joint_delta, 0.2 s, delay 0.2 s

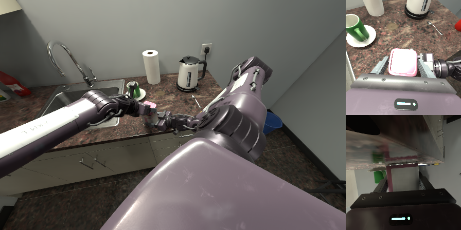R joints 27 91 -93 121 47 -11 -115, 442 -343 38, 93 17 -33, -18 98 0, 73. L joints 100 -14 -108 73 -28 4 -73, 446 -338 140, 13 -70 -71, -98 -18 0, 81. Torso joints 784. Camera 96 -66 581, 36 -53 -77, -83 -56 0

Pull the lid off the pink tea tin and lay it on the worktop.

R502532506520488485517490 L530511525512477515512490
